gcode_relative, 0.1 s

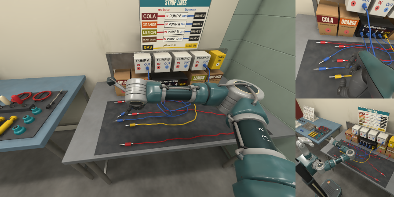R 510 43 167, 2 39 -92, 90 -41 -16, 17, tips 17 25 106, 17 70 108, 6 44 74, -10 40 66, -21 39 60. Base. Head -6 41. Camera 136 -10 565, 75 -8 -66, -10 -99 0

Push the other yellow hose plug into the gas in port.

G91 G1 X-0.7 Y7.4 Z-5.3 A-1.7 B-1.0 C3.6 S16.6
